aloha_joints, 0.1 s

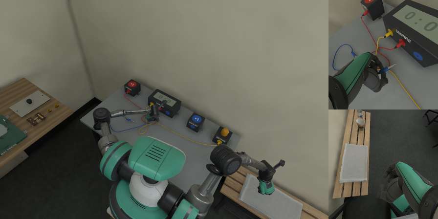R joints 158 -2 144 102 7 38 -90, 501 -480 129, 35 20 -91, -41 -84 -34, 12, tips 17 28 106, 17 66 108, 7 44 74, -10 40 66, -21 39 60. L joints 98 66 -89 110 62 -89 130, 549 306 54, 20 -31 -93, -19 -94 28, 0, tips 19 -37 105, 18 -60 107, 6 -45 63, -10 -43 56, -22 -42 51. Torso joints 164. Base. Camera -210 -198 1230, 57 33 -75, 57 -82 7
[1.706, 1.154, -1.555, 1.920, 1.078, -1.547, 2.275, 0.00, 0.019, -0.037, 0.105, 0.018, -0.060, 0.107, 0.006, -0.045, 0.063, -0.010, -0.043, 0.056, -0.022, -0.042, 0.051, 2.758, -0.029, 2.514, 1.772, 0.114, 0.662, -1.574, 0.13, 0.017, 0.028, 0.106, 0.017, 0.066, 0.108, 0.007, 0.044, 0.074, -0.010, 0.040, 0.066, -0.021, 0.039, 0.060, 0.164, 0.000, 0.000, 0.000]

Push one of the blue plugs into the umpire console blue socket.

[1.666, 1.006, -1.540, 1.762, 1.102, -1.560, 2.426, 0.00, 0.020, -0.056, 0.093, 0.023, -0.040, 0.092, 0.006, -0.045, 0.063, -0.011, -0.042, 0.056, -0.021, -0.042, 0.051, 2.759, -0.029, 2.514, 1.772, 0.114, 0.662, -1.575, 0.12, 0.017, 0.028, 0.106, 0.017, 0.066, 0.107, 0.007, 0.044, 0.074, -0.010, 0.040, 0.066, -0.021, 0.039, 0.060, 0.164, 0.000, 0.000, 0.000]
